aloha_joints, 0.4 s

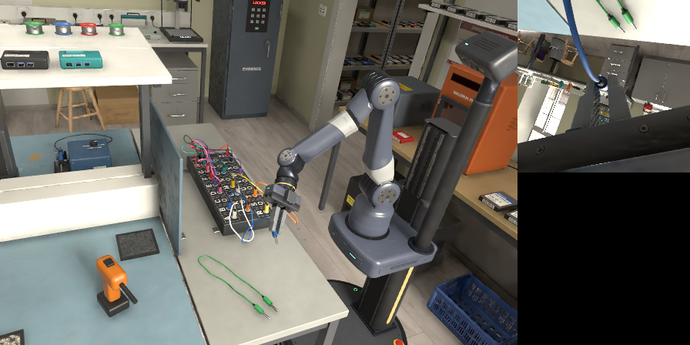R joints 12 22 109 74 51 22, 500 76 183, 48 66 -58, -84 15 -52, 12. Torso joints 471. Base. Camera 997 852 924, -40 -75 -52, -91 41 12
[0.211, 0.379, 1.907, 1.286, 0.892, 0.393, 0.11, 0.471, 0.000, 0.000, 0.000]

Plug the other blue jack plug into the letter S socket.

[0.347, 0.160, 2.099, 1.216, 0.895, 0.089, 0.00, 0.471, 0.000, 0.000, 0.000]
